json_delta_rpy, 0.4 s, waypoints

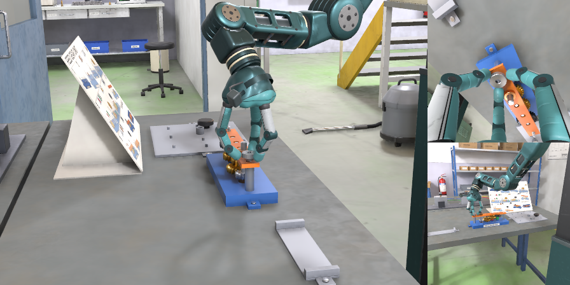R 545 98 99, 1 0 -100, 27 -96 1, 30, tips 0 -24 152, 20 11 152, -20 11 152. Camera 1050 1047 429, -40 -87 -28, -91 42 -2

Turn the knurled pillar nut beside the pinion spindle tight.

{"arm": {"position": {"x": -0.4, "y": 0.8, "z": 1.2}, "rotation": {"roll": -0.2, "pitch": 0.5, "yaw": 16.6}, "grip": 0.23, "thumb": {"thumb_x": 0.0, "thumb_y": -1.0, "thumb_z": 0.5}, "index": {"index_x": 2.3, "index_y": 1.1, "index_z": 1.0}, "middle": {"middle_x": -2.2, "middle_y": 1.1, "middle_z": 1.0}}}
